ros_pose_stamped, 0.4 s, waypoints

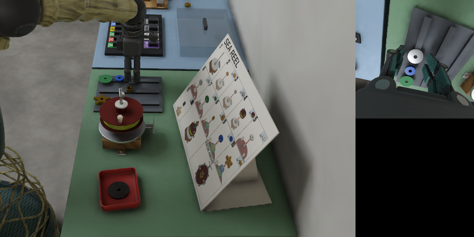R 537 336 50, -1 0 -100, 30 -95 0, 53. Camera 926 -758 881, -15 73 -67, 97 25 6
pose: {position: {x: 0.5374, y: 0.3364, z: 0.0496}, orientation: {x: 0.989, y: 0.151, z: -0.004, w: 0.002}}
gripper: {position: 0.0532}

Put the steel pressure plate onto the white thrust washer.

pose: {position: {x: 0.5384, y: 0.3353, z: 0.0302}, orientation: {x: 0.989, y: 0.151, z: -0.004, w: 0.002}}
